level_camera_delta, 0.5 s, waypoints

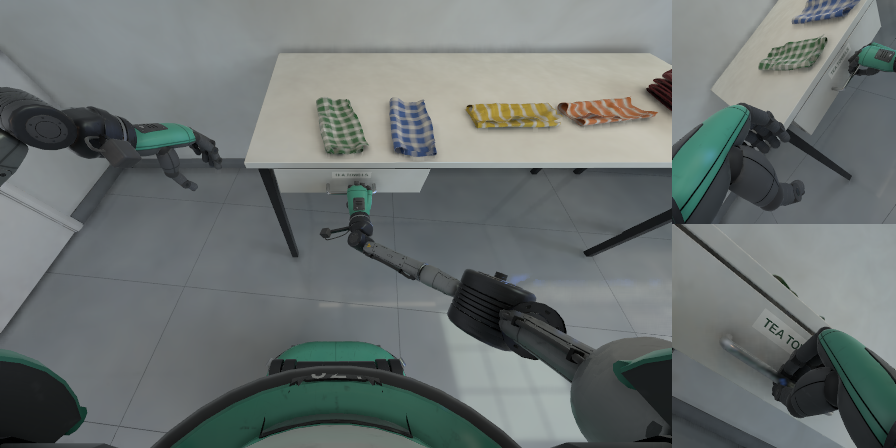R 55 588 511, 0 62 79, -1 -79 62, 0, tips 15 40 123, 18 49 124, 4 47 123, -12 49 121, -29 55 110. L -274 333 339, 4 100 9, -48 10 -87, 50, tips 15 -15 124, 21 -79 125, 4 -80 125, -13 -80 121, -27 -82 109. Base. Head 0 49. Camera 1263, 0 84 54, 100 0 0

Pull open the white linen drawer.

R500496500500500501500t505530484i501485493m500498499r501496498l502495498 L501499499500500500501t499501500i500500500m500500500r500500500l500500500 B500500500
